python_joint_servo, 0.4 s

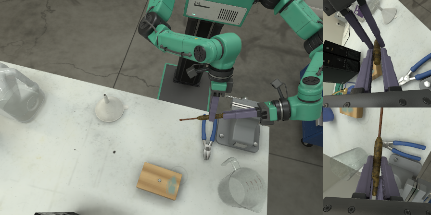R joints 75 7 -45 73 -138 98 133, 571 33 187, 47 13 -87, -88 2 -47, 15. L joints 75 51 -63 84 135 -60 69, 566 77 199, 16 -92 -36, -67 16 -73, 15. Torso joints 759. Camera 886 -117 836, -43 -2 -90, -19 98 7
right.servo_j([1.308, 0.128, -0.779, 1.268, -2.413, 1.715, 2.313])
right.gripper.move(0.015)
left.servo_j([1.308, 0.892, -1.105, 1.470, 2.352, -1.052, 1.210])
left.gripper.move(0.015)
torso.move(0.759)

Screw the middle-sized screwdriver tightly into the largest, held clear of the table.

right.servo_j([1.301, 0.132, -0.780, 1.276, -2.411, 1.712, 2.314])
right.gripper.move(0.000)
left.servo_j([1.205, 0.869, -0.975, 1.481, 2.269, -1.080, 0.343])
left.gripper.move(0.000)
torso.move(0.762)
